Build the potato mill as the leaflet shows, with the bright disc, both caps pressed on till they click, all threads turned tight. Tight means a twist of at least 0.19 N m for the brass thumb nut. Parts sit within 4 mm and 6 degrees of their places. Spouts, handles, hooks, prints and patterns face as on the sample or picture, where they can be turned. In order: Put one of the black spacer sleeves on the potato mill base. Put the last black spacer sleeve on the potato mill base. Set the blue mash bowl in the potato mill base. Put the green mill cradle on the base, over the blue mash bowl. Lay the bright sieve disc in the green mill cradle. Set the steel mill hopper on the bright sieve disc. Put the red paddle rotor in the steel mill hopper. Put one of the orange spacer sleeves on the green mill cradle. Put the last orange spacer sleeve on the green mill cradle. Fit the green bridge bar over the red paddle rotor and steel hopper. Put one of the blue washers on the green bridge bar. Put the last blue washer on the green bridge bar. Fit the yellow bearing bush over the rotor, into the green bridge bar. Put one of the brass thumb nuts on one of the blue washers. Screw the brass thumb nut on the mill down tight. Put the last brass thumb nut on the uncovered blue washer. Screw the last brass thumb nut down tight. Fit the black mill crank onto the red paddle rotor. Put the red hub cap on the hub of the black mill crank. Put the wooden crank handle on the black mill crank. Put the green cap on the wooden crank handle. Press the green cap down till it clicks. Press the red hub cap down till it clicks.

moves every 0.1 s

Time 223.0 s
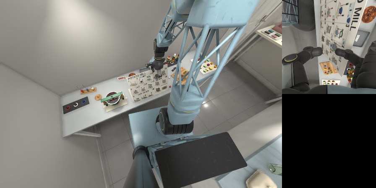C563 R532667389499600499459500591034t500470658i530623659m500528660r470625657e538505320

R555499520
R555499521
R555500520
R555500521501500499500
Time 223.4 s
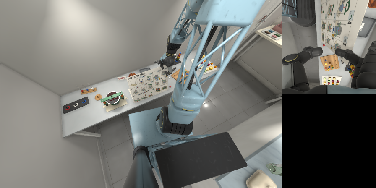C563 R554667397499600500459500591034t500470658i530623659m500528660r470625657e546507325

R555499521
R555499520
R555499520
R555500520
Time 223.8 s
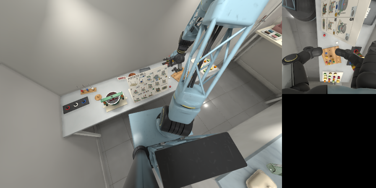C563 R577666405499600500459500591034t500470658i530623659m500528660r470625657e555510331

R555499520501501500500
R555499520
R555501521
R555505521
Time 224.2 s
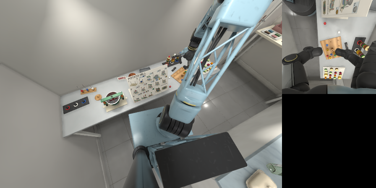C563 R596666412499600501460499592034t500470658i530623659m500528660r470625657e565515337

R553511520
R551518519
R546529517
R540538515
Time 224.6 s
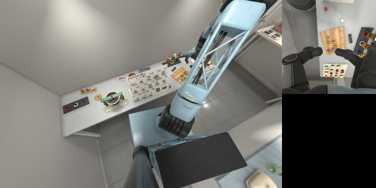C563 R619675421499600500460499592034t500470658i530623659m500528660r470625657e577525346

R530547511
R521552507502500500500
R512557504
R506558502
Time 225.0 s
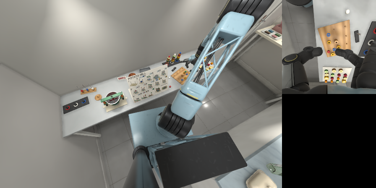C563 R627696423498600501460498592034t500470658i530623659m500528660r470625657e588539356

R501559501
R499559500
R498558499
R499554499
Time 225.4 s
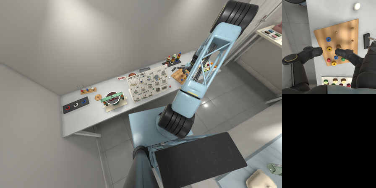C563 R627720424498600501460498592034t500470658i530623659m500528660r470625657e594553366

R499543500
R499530500
R499515499
R499506499
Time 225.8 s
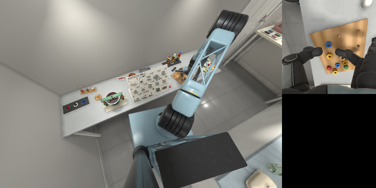C563 R627731424499600502460498592034t500470658i530623659m500528660r470625657e597563370

hold
hold
R500499500
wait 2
R500499500
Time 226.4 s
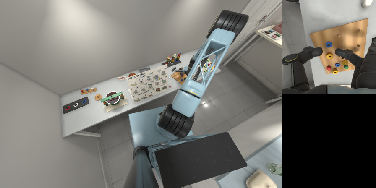C563 R627731424499600502460498592034t500470658i530623659m500528660r470625657e597563370

hold
hold
hold
R500508501
R501515501
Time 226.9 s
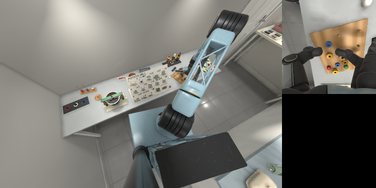C563 R627731424499600502460498592034t500470658i530623659m500528660r470625657e598563371

R501521501
R501520501
R499517500
R500512500
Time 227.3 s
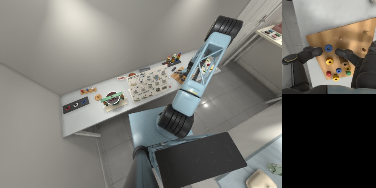C563 R628739424499600502460498592034t500470658i530623659m500528660r470625657e599570373

R500506500
R500502500
hold
hold
Rt500504500i500502498m500496500
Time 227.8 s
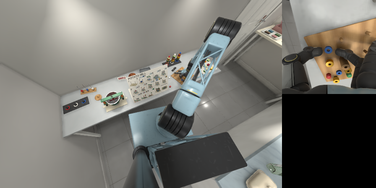C563 R628741424499600502460498592034t500470658i530623659m500528660r470625657e600571374

Rt500507500m500493500
Rt500510500m500490500
Rt500510500m500490500
Rt500508500m500495500
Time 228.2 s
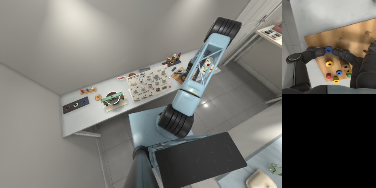C563 R628741424499600502460498592016t500479658i530622660m500519661r470625657e600571374

Rt500497500m500499500
Rt500497499i500502498m500496498r500499501
Rt500498498i500499500m500494496r500494505
Ri500497502m500495497r500493506
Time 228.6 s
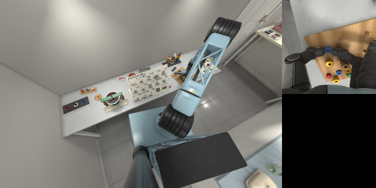C563 R628741424499600502460498592015t500477658i530619662m500516659r470622659e600571374

Rt500503499i500497503m500495499r500493506
R500498500i500499501r500492506
R500494500t500504499i500499500m500496499r500493505
R500488500t500505499i500497502m500494498r500493505
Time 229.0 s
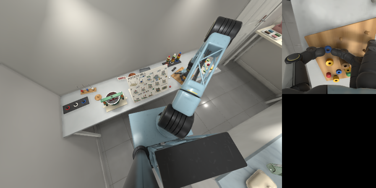C563 R628739424499600502460498592014t500478658i530615665m500515660r470613666e599570373

R500480500t500505498i500496503m500493497r500492505
R500467500t500506498i500492505m500492497r500492505
R500452500i500492505r500492505
R500438500m500491496r500492504
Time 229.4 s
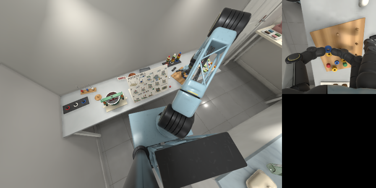C563 R628724424499600502460497592014t500478658i530607670m500515661r470604672e597561369

R500430500i500493504r500493504
R500425501i500493504
R500423500r500495502
R496423499i500495502r500497501
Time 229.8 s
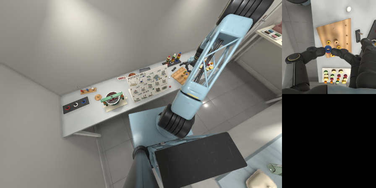C563 R628694424499600503460497592014t500478658i530600674m500515661r470597676e590541358

R489424496
R477430492i500497501r500498501
R463438487i500497501
R449452481
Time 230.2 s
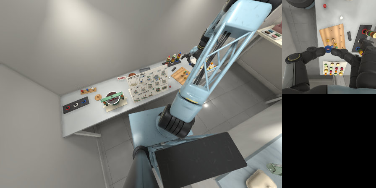C563 R617668420499600503460497592014t500478658i530596676m500515661r470595676e579524344

R438467477
R431483474
R428495473
R427501472498499500500
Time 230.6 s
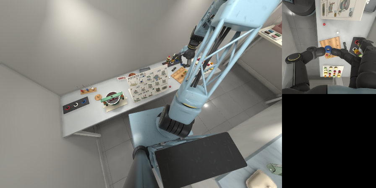C563 R590662410499600503460497592014t500478658i530595676m500515661r470594677e564512332

R428503473
R428503473499500500500
R428504473
R429503472
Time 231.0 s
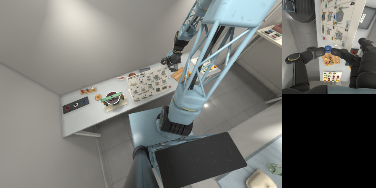C563 R561663399500600502460498592014t500478658i530595676m500515661r470594677e551507324

R429504473
R429503473
R428503473
R428503473
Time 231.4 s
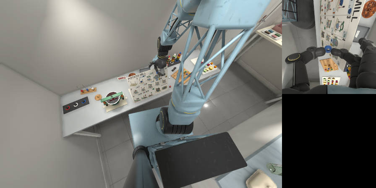C563 R532664388500600502460499592014t500478658i530595676m500515661r470594677e541504317

R428504473
R429504473
R429504473499500501500
R429503472
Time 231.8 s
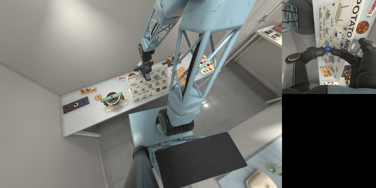C563 R503666378500600501460499592014t500478658i530595676m500515661r470594677e531503314

R429503473
R429503473
R428504473
R428504473
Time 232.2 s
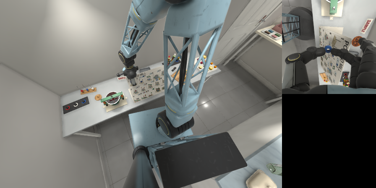C563 R474667367500600501460499592014t500478658i530595676m500515661r470594677e520504314

R428504474
R429503473
R429503473499500500500
R429504473
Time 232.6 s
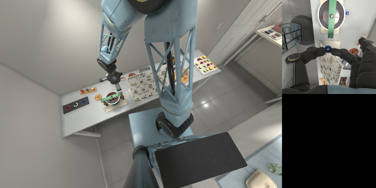C563 R449668357501600501460499592014t500478658i530595676m500515661r470594677e506508315

R428506474
R429510474
R431516474
R439526476
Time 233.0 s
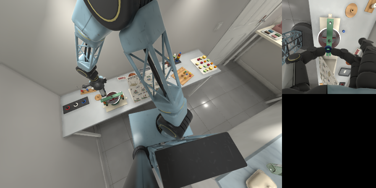C563 R417674345501600500460500592014t500478658i530595676m500515661r470594677e489516316

R451536481
R468539488
R484534495
R495523499
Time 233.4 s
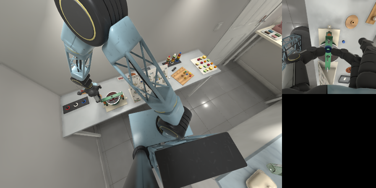C563 R405687340501600500460501592014t500478658i530595676m500515661r470594677e473526318

R500511500
hold
hold
R501499501
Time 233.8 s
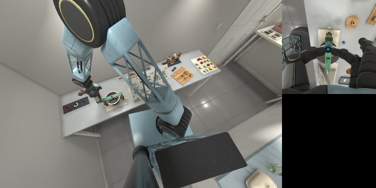C563 R405689340500600500460500592014t500478658i530595676m500515661r470594677e471528319

hold
hold
R500507500
R500515501
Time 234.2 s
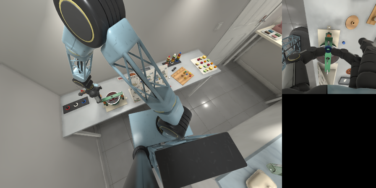C563 R405690341500600500460500592014t500478658i530595676m500515661r470594677e470528319

R500519501
R500518501
R501514500
R501512500
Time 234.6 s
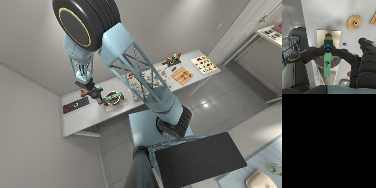C563 R405698341500600500460500592014t500478658i530595676m500515661r470594677e466532321

R500513500
R500515500
R500515500
R500511500
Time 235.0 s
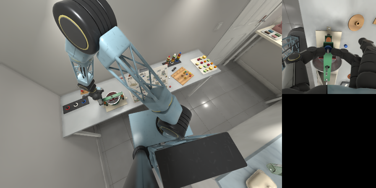C563 R405704341500600500460500592014t500478658i530595676m500515661r470594677e463536322

R500506500
hold
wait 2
Rt500503498m500496498
Rt500500499m500499500
